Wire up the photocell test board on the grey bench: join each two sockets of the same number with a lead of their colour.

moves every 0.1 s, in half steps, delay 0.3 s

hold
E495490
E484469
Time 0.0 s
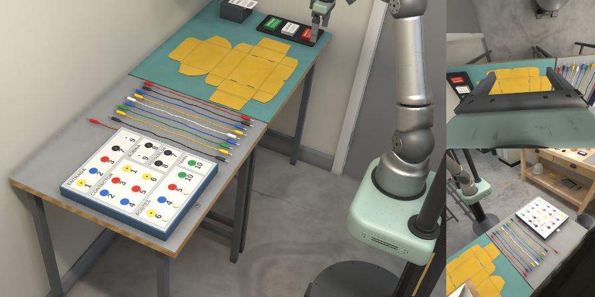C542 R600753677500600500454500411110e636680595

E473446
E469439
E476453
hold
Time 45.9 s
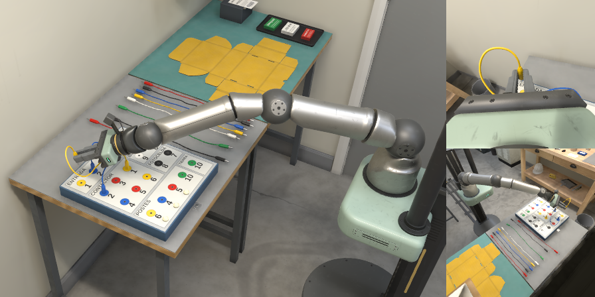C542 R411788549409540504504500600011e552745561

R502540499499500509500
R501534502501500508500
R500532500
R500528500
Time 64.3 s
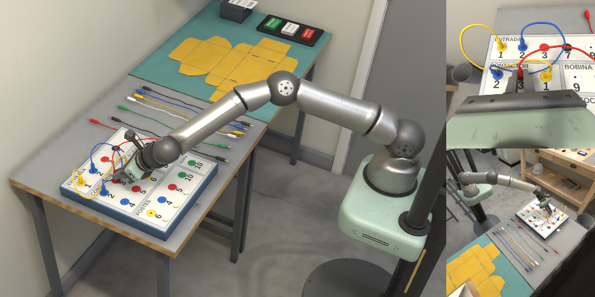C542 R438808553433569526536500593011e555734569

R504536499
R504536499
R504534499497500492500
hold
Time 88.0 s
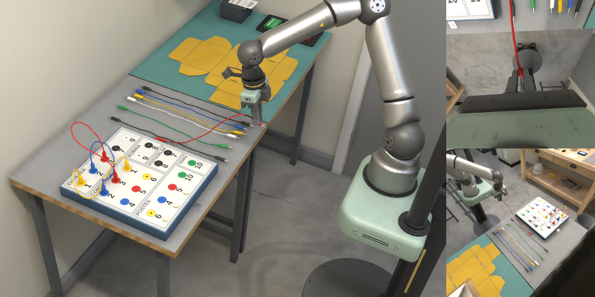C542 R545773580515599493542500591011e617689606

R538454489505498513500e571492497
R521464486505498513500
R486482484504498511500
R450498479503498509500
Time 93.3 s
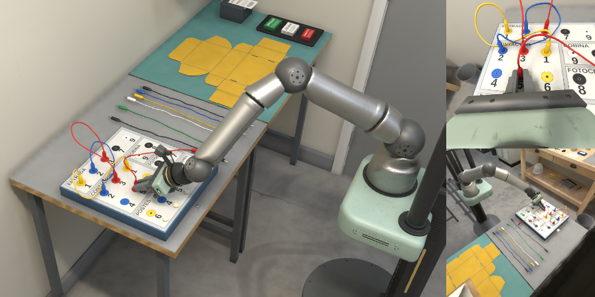C542 R454811545423559526532500595011e560721565

hold
R500496500500500500510
R500496500500500500509
hold
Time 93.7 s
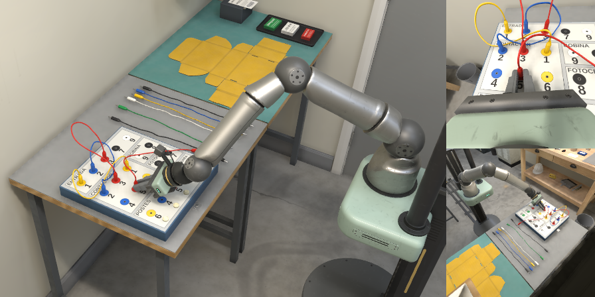C542 R454811545423559526532500595011e561720565

hold
R504498499
R511492496
R525480491
R540466486499500498500
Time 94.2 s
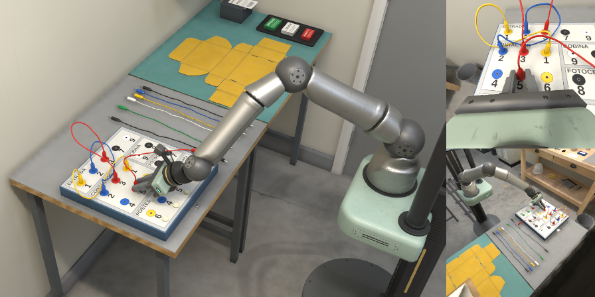C542 R453810545424559526532500595020e561720565

R551450482497498492500
R557434480495496485500
R557430487494494477500
R551438493493492473500
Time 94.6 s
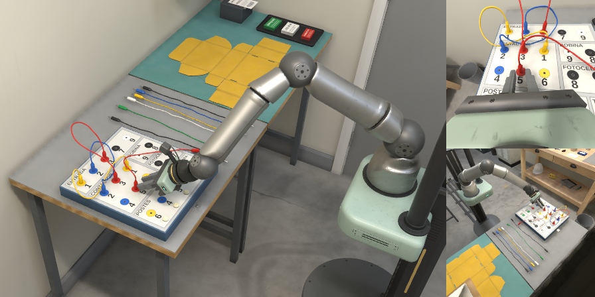C542 R459806543424560525532500595020e564714565

R540458505491492467500
R526480521491490463500
R517498536490486459500
R517506549491484455500
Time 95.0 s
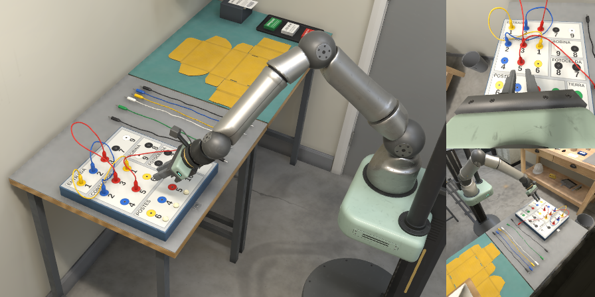C542 R471791540433571520528500596020e575700567

R521506560492480452500
R524504574494474453500
R526504593496470457500
R525504603498468463500
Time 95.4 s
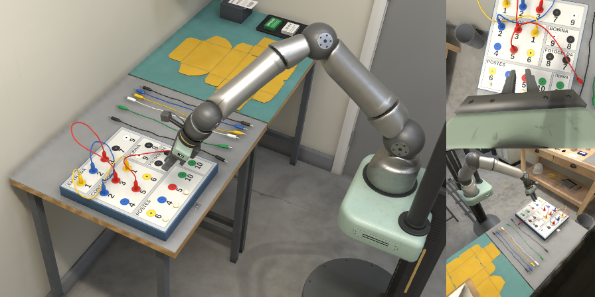C542 R476789547456589509518499598020e576703580

R525502610501466468500
R524502612505464471500
R525506608508466468500
R525512603510468461500
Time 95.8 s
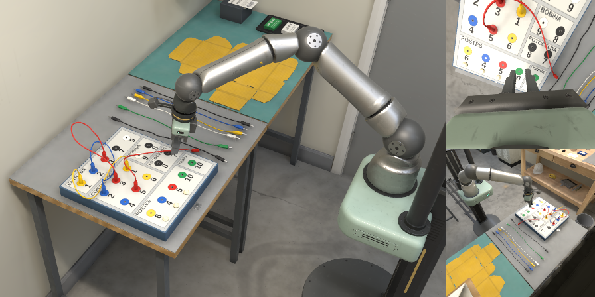C542 R482790566486599499497500600020e574714594

R524522587512472460500
R525536565513480464500
R522540539512486473500
R513532519509492484500
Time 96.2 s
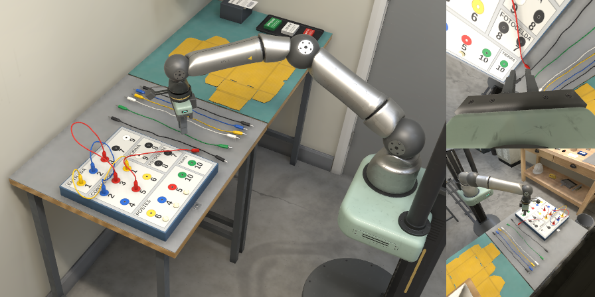C542 R487791590512599503472500596020e570724597

R507520508
R503510503504498499500
hold
R499500498
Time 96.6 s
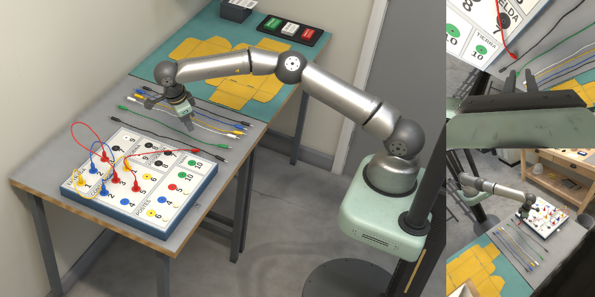C542 R492799600531594512461501592020e564734593

hold
hold
hold
R501508497498494501500
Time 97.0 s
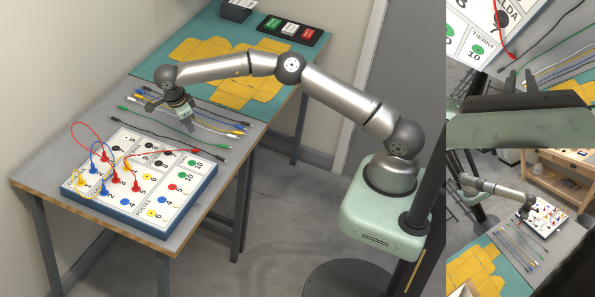C542 R492800600531594514460500592020e564734593

R504518494497486503500
R511532488496472506500
R516546484494462508500
R517556481493458511500
R516558484493460509500
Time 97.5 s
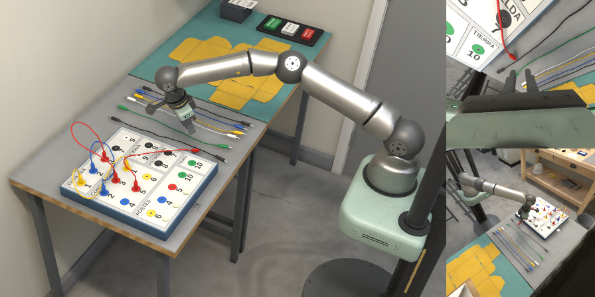C542 R493802600530594514456500590020e565733595

R511550490496474506500
R505542496499488503500
R503528501
R503516501
